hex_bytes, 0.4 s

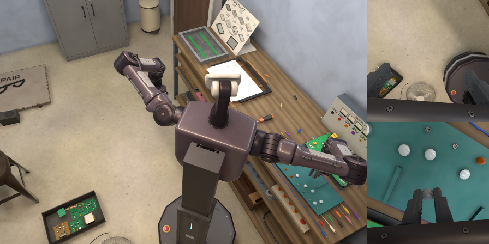R 728 1393 749, 0 100 0, -87 0 50, 17. L -132 1326 1221, 0 100 0, 93 0 -36, 110. Base. Camera 2223, 2 78 62, 100 -2 0

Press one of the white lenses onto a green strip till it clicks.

800800800800800800EDF800800800800800800000B52961980
